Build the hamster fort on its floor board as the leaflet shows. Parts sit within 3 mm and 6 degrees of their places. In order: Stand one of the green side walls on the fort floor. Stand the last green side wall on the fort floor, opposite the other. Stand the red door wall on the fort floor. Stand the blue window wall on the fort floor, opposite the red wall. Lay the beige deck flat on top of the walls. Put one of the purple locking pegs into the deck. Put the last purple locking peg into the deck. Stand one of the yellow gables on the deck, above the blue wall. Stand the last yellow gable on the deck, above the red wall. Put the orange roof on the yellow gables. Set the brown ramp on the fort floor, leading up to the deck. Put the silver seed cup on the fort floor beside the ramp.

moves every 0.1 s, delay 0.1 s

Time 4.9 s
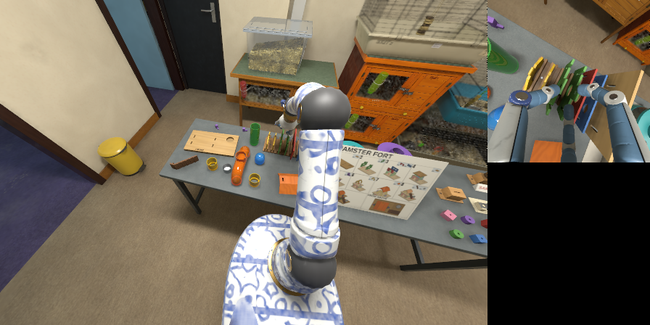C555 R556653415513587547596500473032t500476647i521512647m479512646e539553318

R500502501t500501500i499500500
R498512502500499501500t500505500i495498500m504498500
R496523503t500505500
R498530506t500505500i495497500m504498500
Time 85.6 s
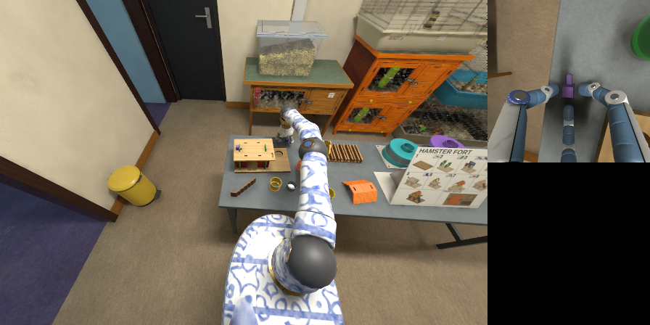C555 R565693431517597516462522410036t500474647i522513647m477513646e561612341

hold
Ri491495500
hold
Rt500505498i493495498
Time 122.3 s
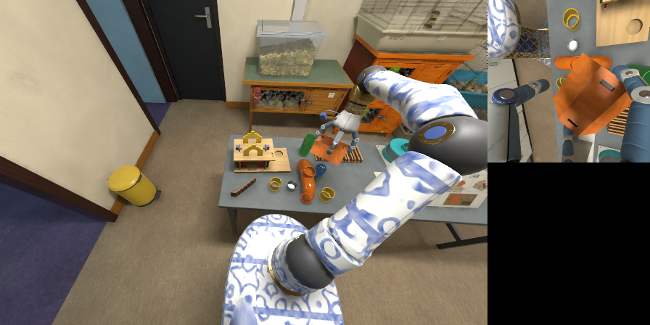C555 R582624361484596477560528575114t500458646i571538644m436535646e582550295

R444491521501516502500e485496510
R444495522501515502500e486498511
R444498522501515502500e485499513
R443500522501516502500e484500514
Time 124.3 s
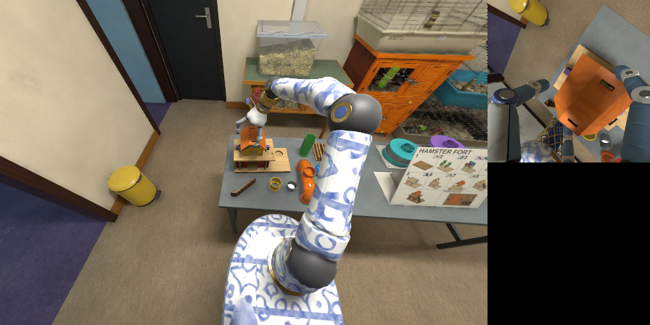C555 R503640390461592498592540505114t500458646i571538644m436535646e558557319

R499509500
R499511500500501499500
R500511499500500499500
R500511499
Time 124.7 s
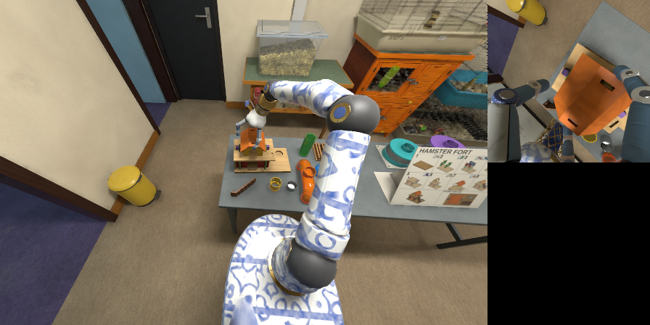C555 R502644390462592498592538503114t500458646i571538644m436535646e558559321

R500510500
R500506500
hold
hold
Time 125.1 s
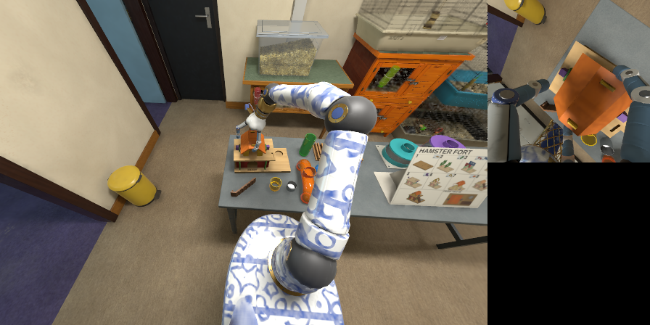C555 R502647390462592498592538504114t500458646i571538644m436535646e558560322

hold
Rt500499500i512507494m492505499
Ri517510490m489507496
Rm486508495
Ri508506496m490506496
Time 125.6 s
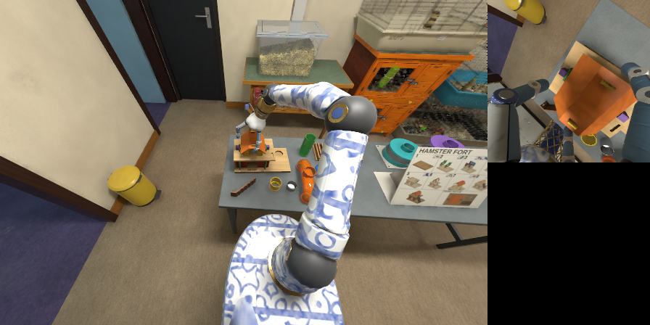C555 R502647390462592498592538504132t500457646i585546637m427541643e558560322

Ri498501503m495503499
Rt500501500i494499505m498503500
Rt500502500i494498505m498502500
Rt500503499i496499503
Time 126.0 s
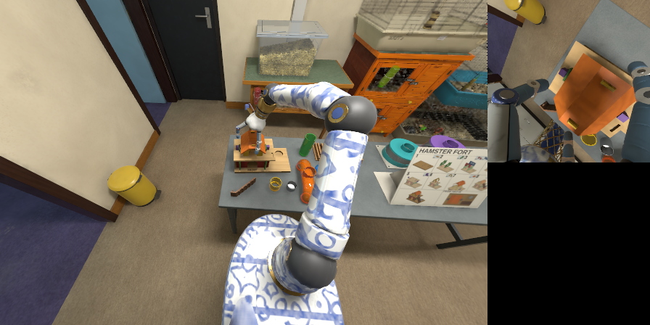C555 R502647390462592498592538504136t500458646i583547639m421545642e558560322

Rt500503499
hold
hold
R504484500t500477501i485492506m514492505
R508470499500499500500t500483501i481489506m519489505
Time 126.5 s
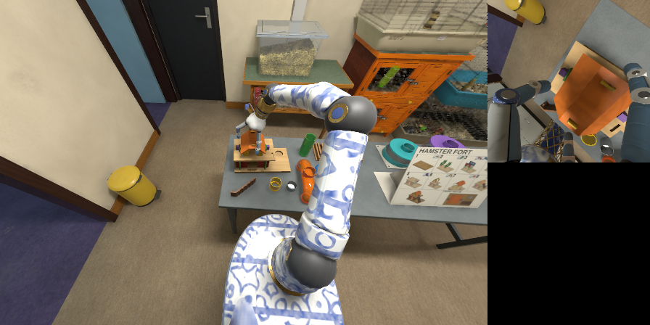C555 R502646390462592497592538504134t500460645i580546641m420546642e558559321

R506471490503491500500t500489500i482490504m518490504
R502482481505481500500t500498500i487493501m513493501
R500492473507474500500t500498500i489494500m511494500
R499498469508470500500t500490500i489494500m511494500e512491486
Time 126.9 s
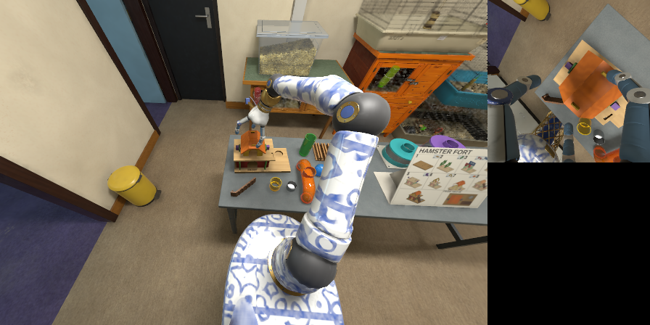C555 R504636385463593496590537522112t500444647i559534646m441534646e560553314

R497501468509468500500t500487500i489494500m511494500e513493487
R497503469508467501500t500490500i489493500m511494500
R497507471508468501500i489493500m511494500
R498511474508468502500i490494500m511494500
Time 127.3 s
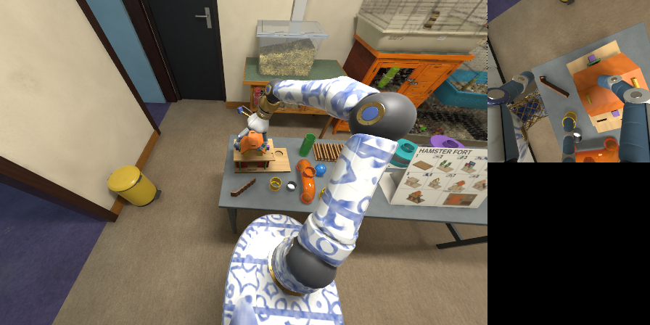C555 R503637371465593491568532566100t500431647i546527646m454526646e565551309

R498515476507467502500i490494500m511494500
R498519479507467502500i490494500m510494500e514510505
R498524481507468503500i490494500m510494500e515515508
R499527483507468504500i490494500m510494500e514517510
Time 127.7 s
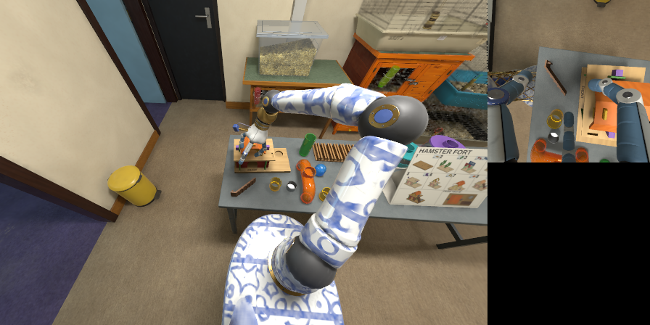C555 R503644361467593486529524593082t500431647i534520647m466520647e570554310

R498528485507468504500t500514500i496498499m504498499e513519513
R498529485507468504500t500527499i485491494m515491494
R499530485507468505500t500511500i497498500m503498500
R499530485507468505500t500506500
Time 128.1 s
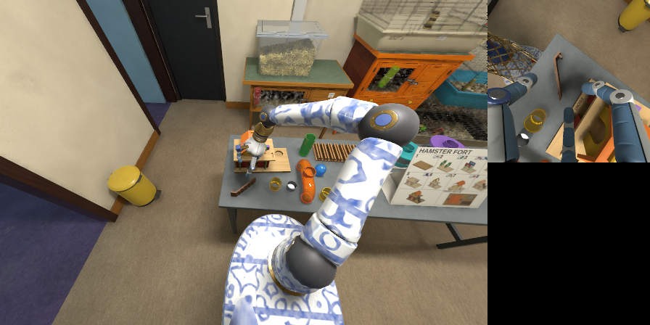C555 R502656354469593481481513597052t500449647i522513644m478513644e576563316

R498531485507468505500t500505500i503502503
R497533485506470505500t500512500e508527515
R496534488504480504500t500512500e504525515
R496531492502490502500t500512500e499518513
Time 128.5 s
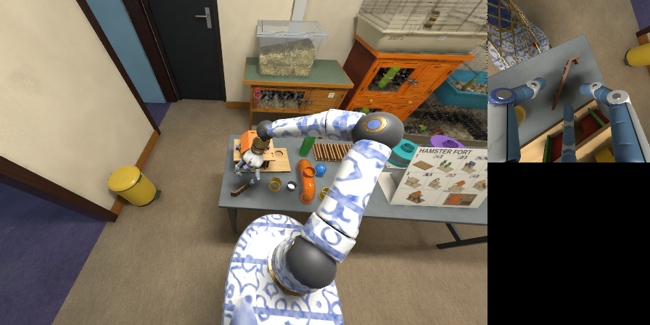C555 R501670348471593476440501580049t500457647i524514647m476514646e579573322

R497519496t500512500e497509508
Rt500508498i491495497m509495497e499503502
Rt500518493i476486488m524486488
Rt500503500i502501500m498501500
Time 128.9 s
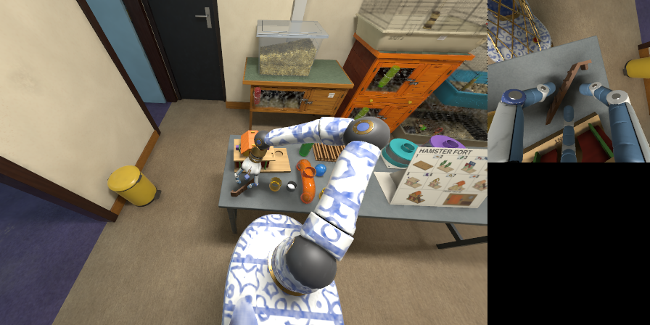C555 R500677346471593476436500577034t500470646i520511645m480511645e578576324

Ri509505503m491505503
hold
hold
hold
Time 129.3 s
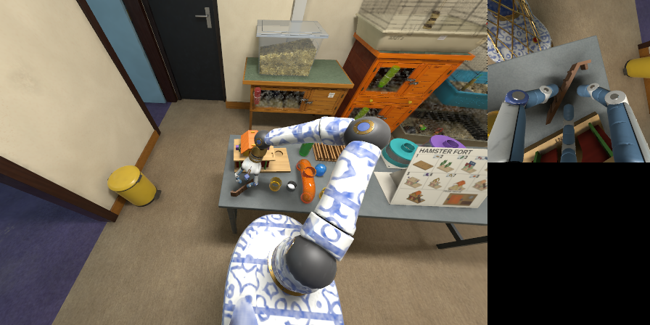C555 R500677346471593476436500577037t500472646i523513646m477513646e578576324

hold
hold
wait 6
R498513498t500505500i496498500m503498500
R497526496
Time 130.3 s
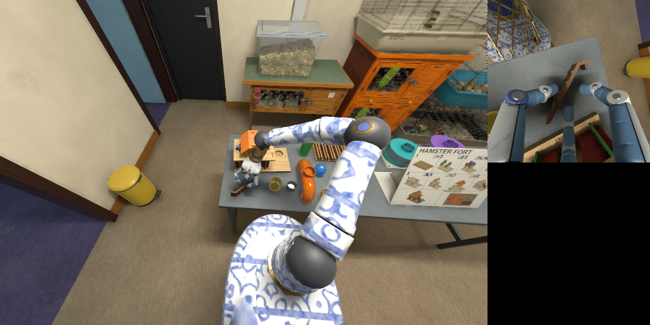C555 R500679346471593476436500577038t500473646i524514646m476514646e577577325

R496528496t500505500i496498500m503498500
R496522496t500505500i496498500m503498500
R498513498t500505500i496498500m503498500
Rt500505500i496498500m503498500
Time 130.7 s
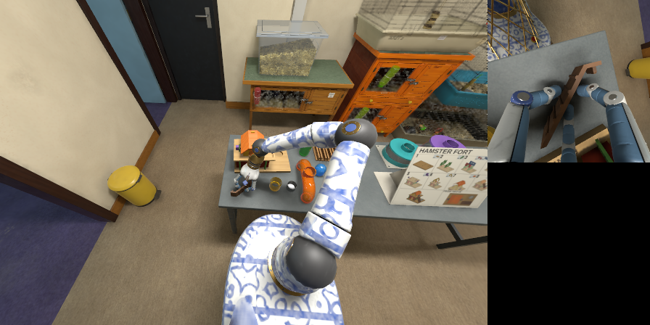C555 R498688344471593476436500577027t500480646i519511646m480511646e575581329

Rt500505500i496498500m503498500
Rt500505500i496497500m503498500
Rt500505500i496497500m504498500
Rt500505500i496497500
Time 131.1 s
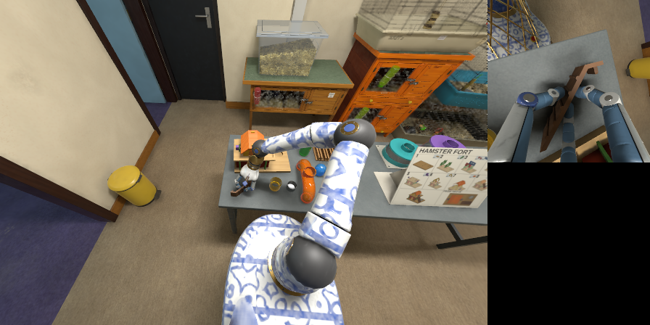C555 R498688344471593476436500577017t500486647i514508647m484509646e575581329

Rt500505500i496498500m504498500
Rt500499500i500500499
Ri501500499m504498500
Rt500499499m504497500
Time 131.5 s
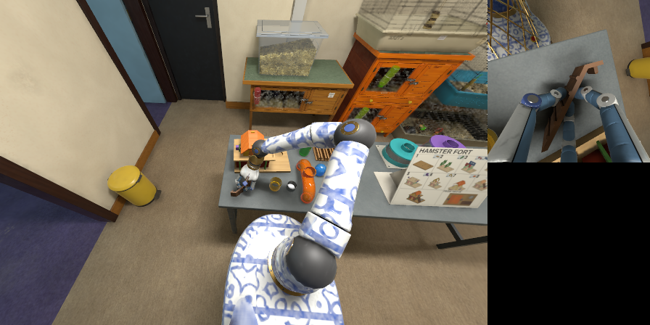C555 R498688344471593476436500577013t500486647i513508646m487508647e575581329

Rm504497500
Rm504497500
Rt500506497i494497497m506496496
Rt500518490i480488487m520488485
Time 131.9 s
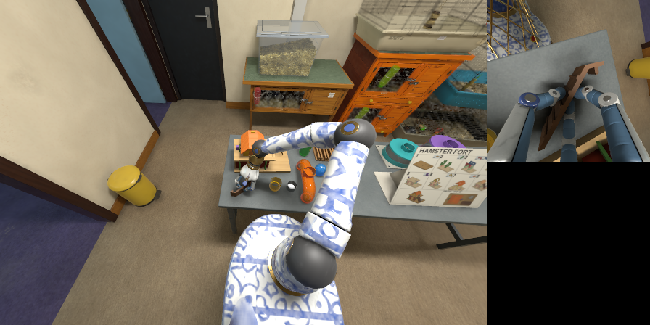C555 R498688344471593476436500577010t500486646i513507646m491506647e575581329

Rt500528482i469482475m530482472
Rt500530479i472481474m529480471
Ri472482473m529480470
Rt500528480
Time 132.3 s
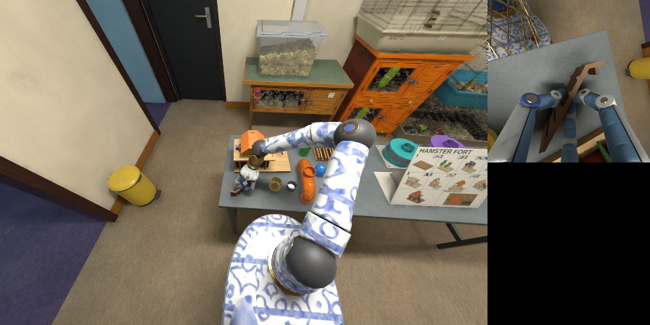C555 R498688344471593476436500577001t500489645i506506643m496506643e575581329

hold
hold
R500487500503496498500
R499475499506491495500e492478493
R498474498510484491500
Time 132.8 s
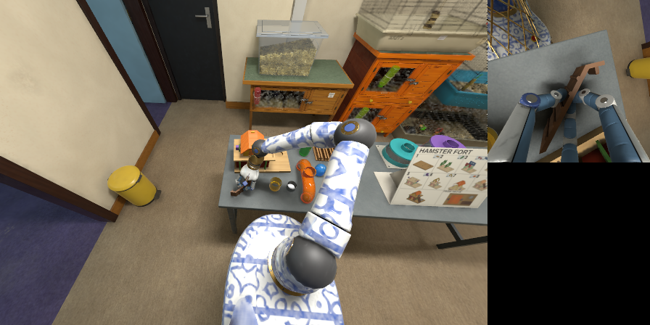C555 R498685344474594478433499574001t500489645i506506643m496506643e573576327

R498479499514478488500
R497481499515474485500
R498481499514473483500
R500484498511473482500
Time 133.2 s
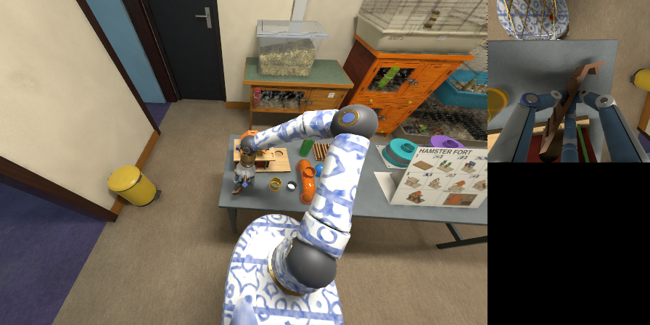C555 R499676344497600492413501549001t500489645i506506643m496506643e559563324

R502487497509473481500e466485495
R505490495508473480500e467490497
R508494494507474479500e467494499
R510499493504475477500
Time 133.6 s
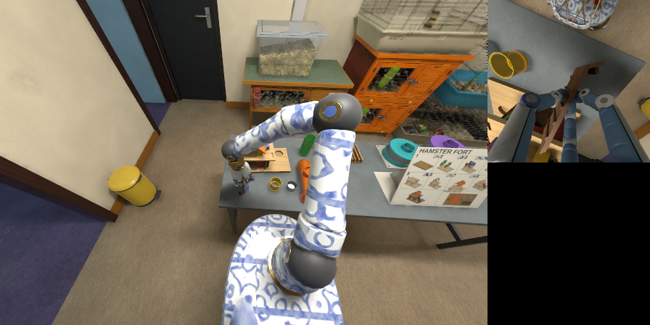C555 R501671343524597510403523512001t500489645i506506643m496506643e545558322

R510502493502476476500
R508507494501476475500
R506511495500477474500
R502515497498479473500
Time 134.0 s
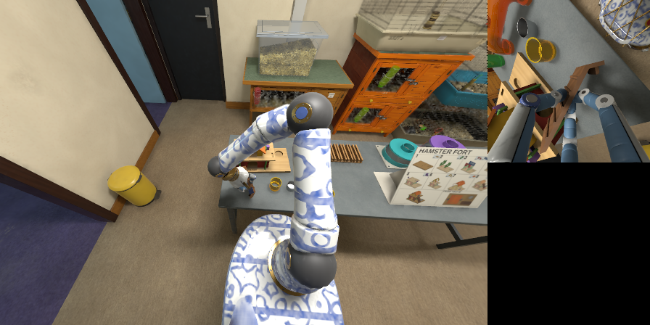C555 R506673341549583527419555480001t500489645i506506643m496506643e529562326

R500518498496481472500e452539515
R499520498495482471500e452544512
R499521498495484472500e454545507
R499521498495487475500e461543504
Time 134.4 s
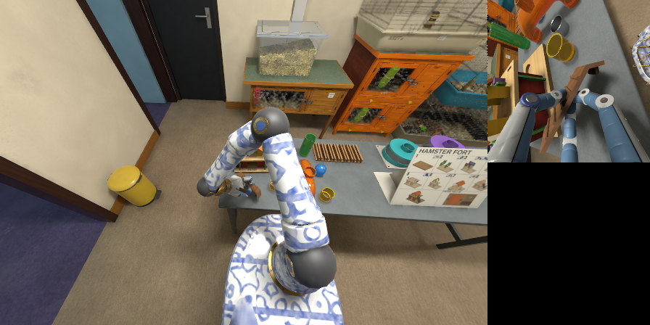C555 R506679341569560540455579458001t500489645i506506643m496506643e509579330

R500522499496491481500
R500524499497495489500
R500523499499498495500
R500514500
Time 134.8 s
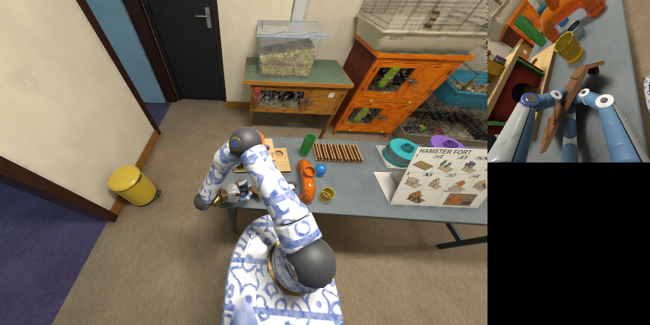C555 R506689341577545545481584450001t500489645i506506643m496506643e499594331

hold
hold
hold
R500500500t500512492i489491493m514489489
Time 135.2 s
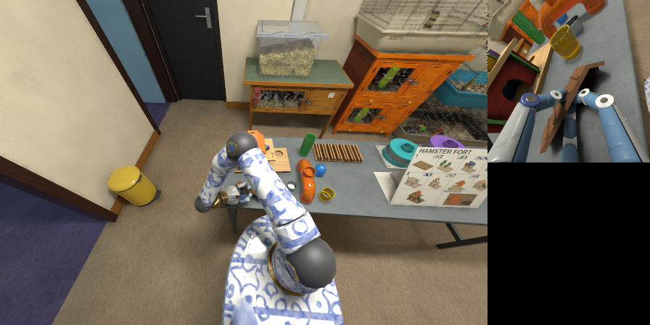C555 R506691341577544546481585450001t500489645i506506643m496506643e499594331

Rt500488498i513505503m489503501
Rt500489497
Rt500489496i513506502m488504501
Rt500492500i513507502m487506502
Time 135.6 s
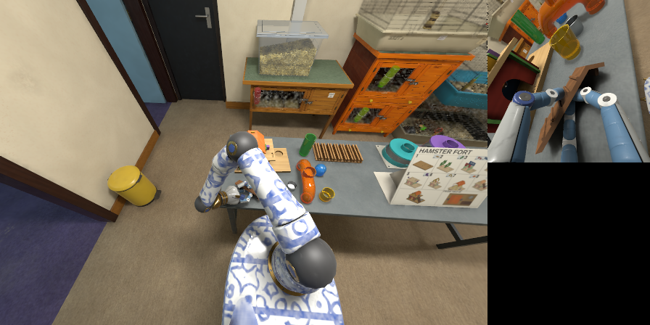C555 R506691341577544546481584450017t500480642i515509645m489507643e499594331

Rt500498502i513507501m487507502
Rt500502503i511506501m486510503
Rt500503502m485513504
Rm484517505
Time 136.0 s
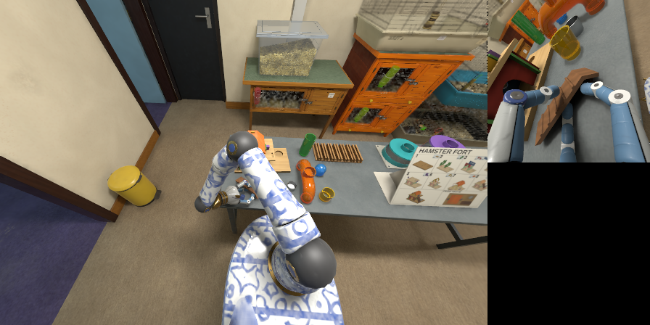C555 R506691341577544546481585450034t500477644i529517646m482507643e499594331

R500502500499500500500t500501501m485519505
Rm486522504
Rm487524503
Rm488526503
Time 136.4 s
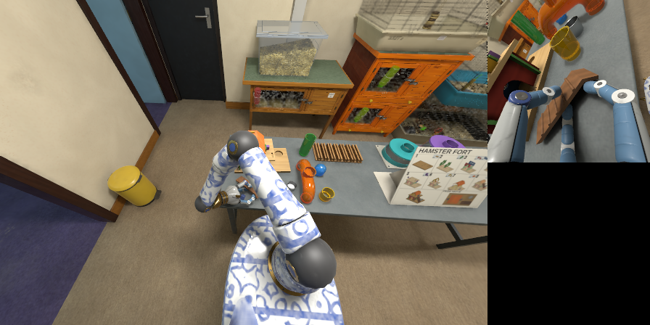C554 R507690341577545546480584450036t500478645i530518646m480509645e499593331

R496502499t500490501i497498500m492507501
R488498493t500484501i502501500m485511501
R481492489498499500500t500480501i507504500m478515500
R480487489496499503500t500481500i513508500m472520499
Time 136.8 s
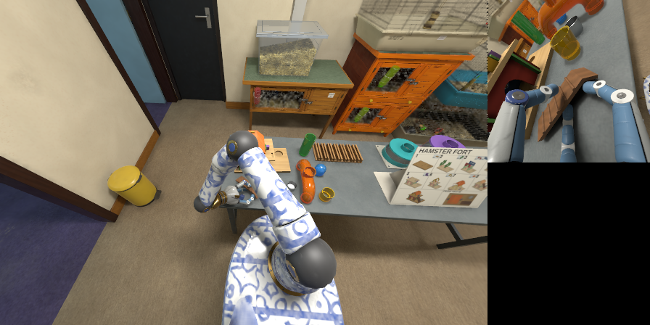C555 R504689339577545546480584450048t500467646i530517646m474513646e497592329

R486485492493500507500t500482500i515509500m470521497
R496484499487501514500m481512498e536469507
R505484505482501520500m491506499e559460510
R510483508479500523500m504497501e572458507
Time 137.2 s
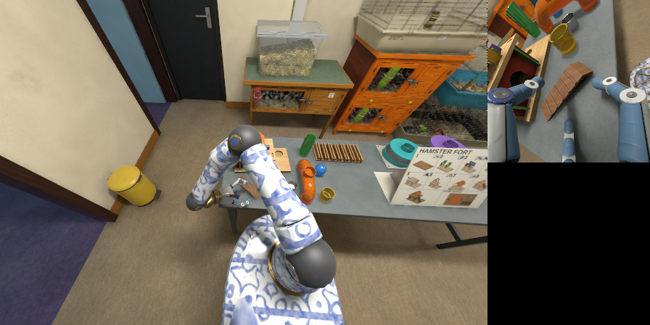C555 R499683337568562538468572439097t500447646i545526647m444533644e511580331

R510483508478500524500m508494502e577463501
R511484508478500524500m508494502e580472496
R511485508479501524500e578482492
R511487507479501525500e577494491
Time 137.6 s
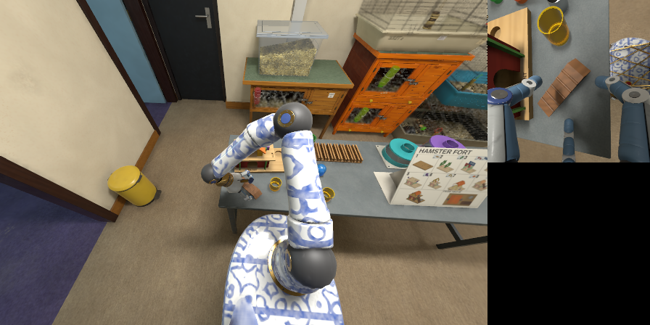C555 R502677339542590513449535421093t500446646i546527646m451528646e543567330

R510494506481500523500e567507493
R508509505487500516500m501500500e544516500
R505518502493500508500e522518505
R502513500498500503500
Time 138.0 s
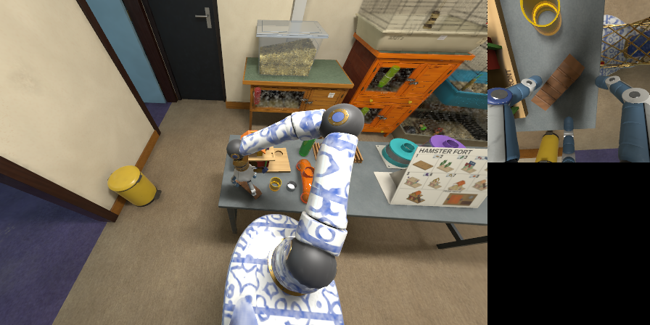C555 R505678341515598492444502417092t500446646i546527646m453527646e562572329

hold
hold
hold
R499502505500505500500
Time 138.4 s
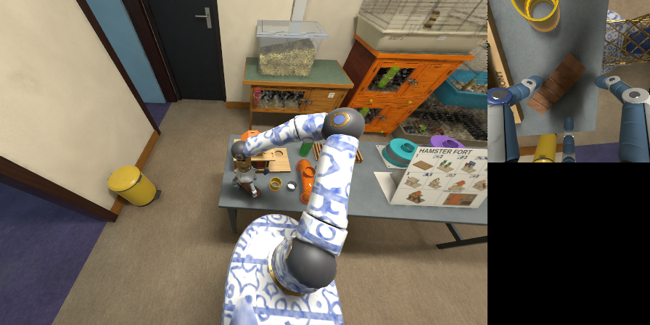C555 R505680341514599491444500417092t500446646i546527646m453527646e563573329

R497503510500511500500
R495503512500513500500
R496505511500512500500
R498515506500508500500
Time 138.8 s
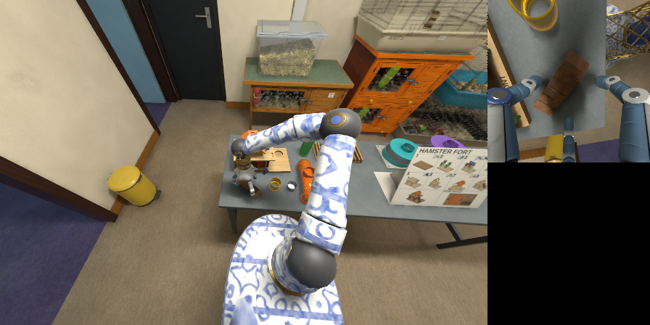C555 R504681345513599489432500426092t500446646i546527646m453527646e561575331

R501524502500504500500
R501525499
R501520499e500513506
R501511499
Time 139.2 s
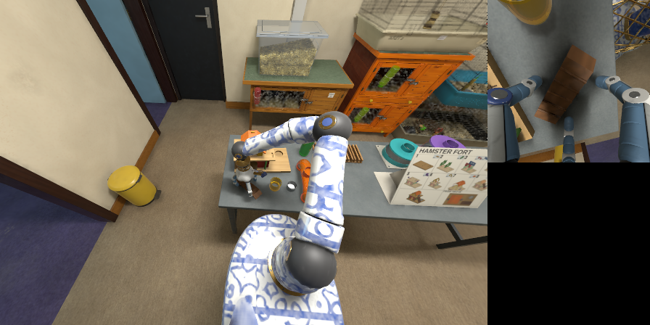C555 R504690345512598487428500430092t500446646i546527646m453527646e560581334

hold
hold
Rt500511500i491495500
Rt500517500i485491500m506496500
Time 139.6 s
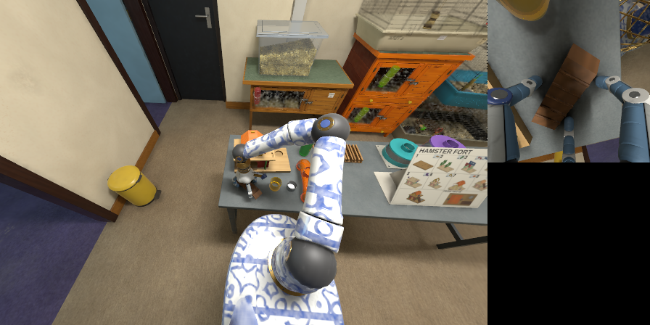C555 R504691345511599488428500430091t500446646i546527646m453527646e560581335

Ri485491500m515491501
Ri488493500
Rt500504500i490494499
Rt500507500i487491499m507495500
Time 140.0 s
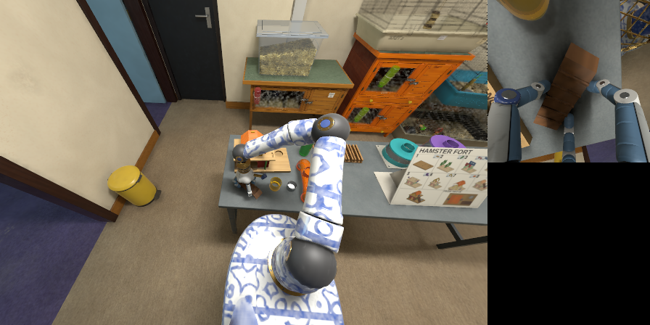C555 R504691345511599488428500430063t500460647i531519647m465522647e560581335

Rt500510499i488490498m507495499
R500501500500500500500t500512499i489488498m508494499
Rt500514498i492486497m509493499
Rt500516497i496484496m509493499
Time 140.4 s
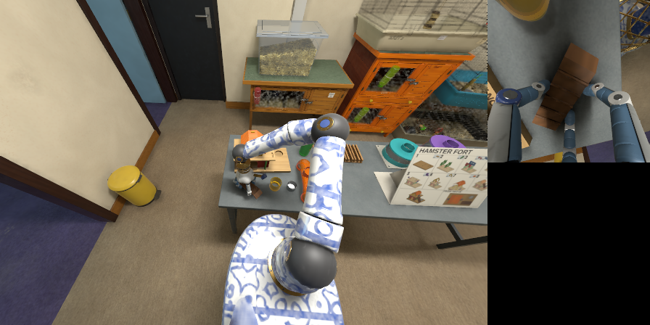C555 R504692345512599488428500430055t500460648i524518648m470520647e560581335

hold
hold
R501484500
R500466500
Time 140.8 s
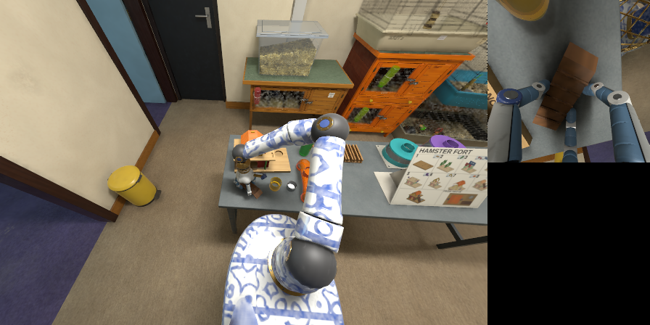C555 R504691345512599488428500431053t500460648i526516647m474520647e560580334

R500450499e510472483
R500442499e511470479
R501438500499501500500e509469477
R501437500499502500500e508470475
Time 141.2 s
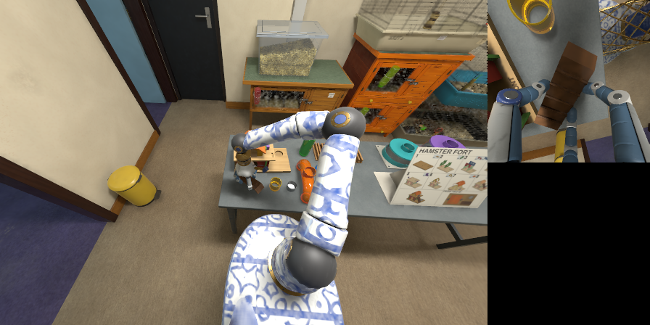C555 R504670345511599489428500430053t500459648i526516648m475521647e564567325

R504436503500506501500e511471473
R508439506501511503500e514474470
R515449511502520506500e519480470
R521463515501528508500
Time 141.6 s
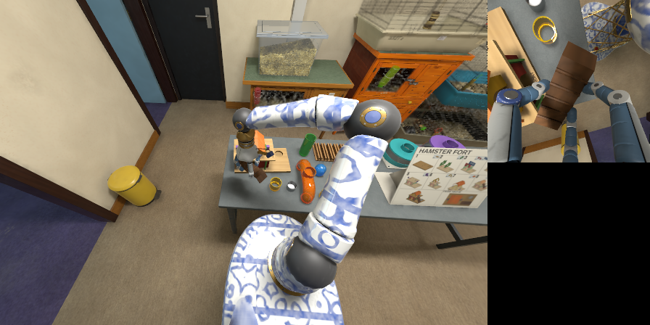C555 R506644347507599489420499440053t500459648i526516648m475521647e570556313

R524479517500532510500
R524492518500533510500
R524498518498533510500
R524499518496533510500
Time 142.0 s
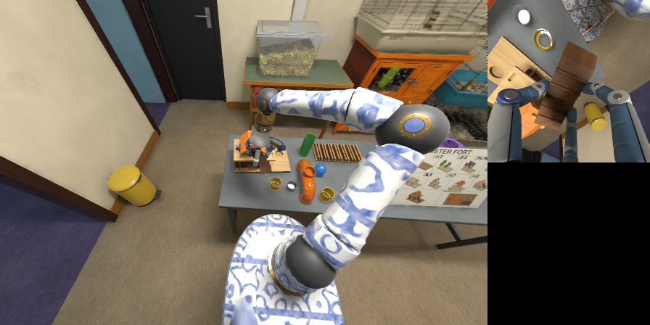C555 R515636355488599491403486482053t500459648i526516648m475521647e580554303

R525500518495532510500
R524501518494532510500e520509491
R524501518492532511500
R524501518491531511500
